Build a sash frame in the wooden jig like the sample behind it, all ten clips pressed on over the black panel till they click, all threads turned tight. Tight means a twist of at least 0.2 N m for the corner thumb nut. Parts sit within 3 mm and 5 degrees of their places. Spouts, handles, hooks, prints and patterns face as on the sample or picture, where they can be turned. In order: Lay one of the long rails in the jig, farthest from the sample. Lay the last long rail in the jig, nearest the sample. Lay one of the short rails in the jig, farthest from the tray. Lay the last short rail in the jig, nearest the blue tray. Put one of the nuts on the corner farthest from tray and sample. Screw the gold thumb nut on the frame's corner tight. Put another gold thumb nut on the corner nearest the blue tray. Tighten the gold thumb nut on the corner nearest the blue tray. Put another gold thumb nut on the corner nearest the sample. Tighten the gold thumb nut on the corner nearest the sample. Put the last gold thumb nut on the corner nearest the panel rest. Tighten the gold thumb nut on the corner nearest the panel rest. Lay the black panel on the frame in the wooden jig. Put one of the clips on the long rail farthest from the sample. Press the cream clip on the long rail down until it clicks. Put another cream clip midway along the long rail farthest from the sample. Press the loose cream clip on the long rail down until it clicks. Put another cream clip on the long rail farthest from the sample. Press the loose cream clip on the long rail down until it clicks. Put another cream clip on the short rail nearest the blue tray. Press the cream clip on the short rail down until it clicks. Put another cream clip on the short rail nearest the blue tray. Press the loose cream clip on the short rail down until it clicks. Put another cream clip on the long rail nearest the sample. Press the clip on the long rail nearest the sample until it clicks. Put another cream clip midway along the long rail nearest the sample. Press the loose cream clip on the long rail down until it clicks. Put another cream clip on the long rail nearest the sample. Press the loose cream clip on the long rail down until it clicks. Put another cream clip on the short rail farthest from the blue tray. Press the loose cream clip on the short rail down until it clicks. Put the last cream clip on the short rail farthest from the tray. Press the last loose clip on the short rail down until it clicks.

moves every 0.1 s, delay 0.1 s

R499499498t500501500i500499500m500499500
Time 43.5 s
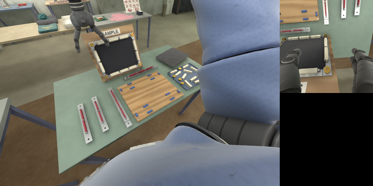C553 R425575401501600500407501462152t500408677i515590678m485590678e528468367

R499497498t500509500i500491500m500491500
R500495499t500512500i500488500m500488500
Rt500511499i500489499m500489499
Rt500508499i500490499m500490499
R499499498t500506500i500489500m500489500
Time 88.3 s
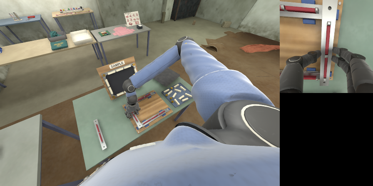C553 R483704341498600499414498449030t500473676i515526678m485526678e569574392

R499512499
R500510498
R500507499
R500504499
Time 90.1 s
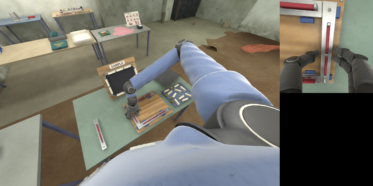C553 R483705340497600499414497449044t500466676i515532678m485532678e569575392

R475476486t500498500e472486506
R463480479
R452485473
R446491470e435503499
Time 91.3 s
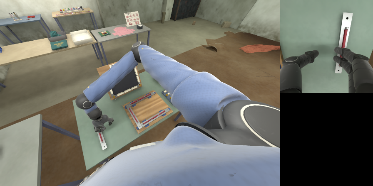C553 R422698309499600499414498449047t500464677i515534678m485534678e493574382

R465510481e466501483
R479507487e483506490
R491503494
hold
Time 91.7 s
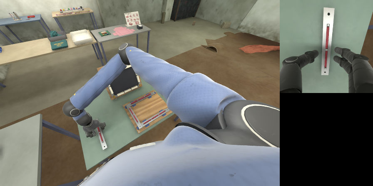C553 R412701304498600500414498449047t500464677i515534678m485534678e483575377

R500499499
hold
R500500499
R500503498
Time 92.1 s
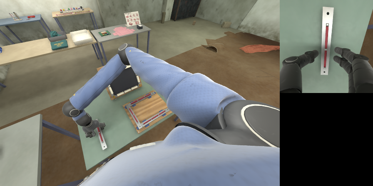C553 R412701304498600500414498449047t500464677i515534678m485534678e482575377

R501508498
R501514497499500500500
R501518497
R501517498
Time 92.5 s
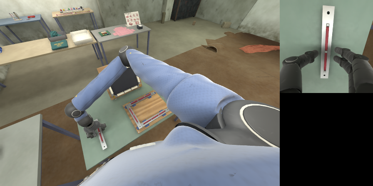C553 R412707303498600498414498449047t500464677i515534678m485534678e483580376

R500514499
R500510499
R500507499t500504500i500496500m500495500
R500503499t500505500i500495500
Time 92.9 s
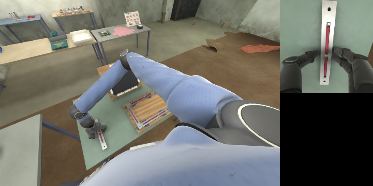C553 R412712303498600498414497449045t500465677i515533678m485533678e484583375

R500501499t500505500i500495500m500495500
Rt500505500i500495500m500495500
R499500499t500505500i500495500m500495500
Rt500505500i500495500m500499500
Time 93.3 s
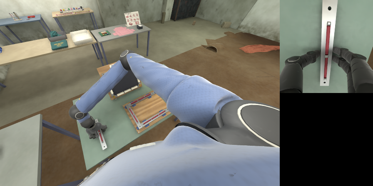C553 R412713303498600499414497449034t500471677i515527678m485527678e484584375

Rt500503499i500498499m500497499
Rt500510496i500493497m500492497
Rt500517494i500487496m500486496
Rt500519493i500486496m500485495
R500499498i500486496
hold
R501500497
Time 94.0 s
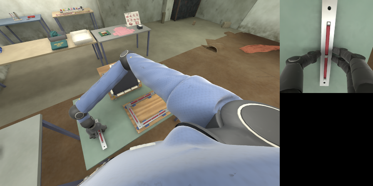C553 R412713303498600499414497449030t500473676i515526678m485526678e484584375

hold
hold
hold
R499494499
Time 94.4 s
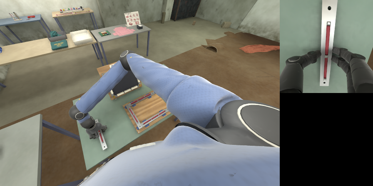C553 R413713303498600499414497449030t500473676i515526678m485526678e484584375

R501487500
R507477503e508483509
R516469508e516475515
R530467517e530474521
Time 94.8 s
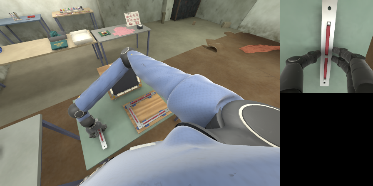C553 R416705305498600499414497449030t500473676i515526678m485526678e487577378

R542471524e544477525
R551481529e556482527
R556489531e562486525
R558496532e566490522
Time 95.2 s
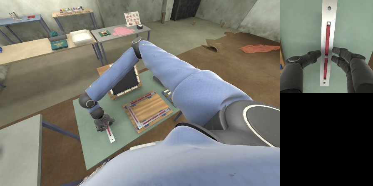C553 R437696316497600499414497449030t500473676i515526678m485526678e509569389

R557498532e570492519
R558499532e573493515
R558499532e575489512
R557499532e575489507
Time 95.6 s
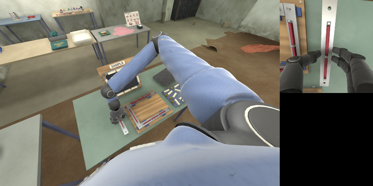C553 R461696330497600498414497449030t500473676i515526678m485526678e538565395

R558499533e580490503
R558499533e581490498
R558499533e580491492
R558498533e581488488
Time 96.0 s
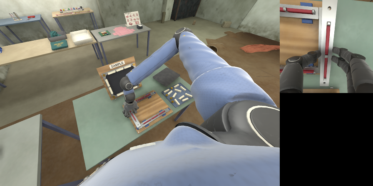C553 R486696344497600498414497449030t500473676i515526678m485526678e572561393

R557498532e578489483
R557498532e576490478
R558499532e574490474
R559498533
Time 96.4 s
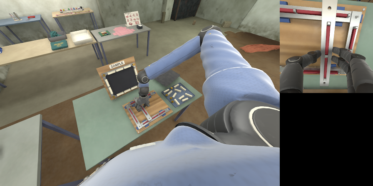C553 R511696358497600498414497449030t500473676i515526678m485526678e604556384

R557498533
R558500533501500499500
R556502531e555494467
R554506530e547494469
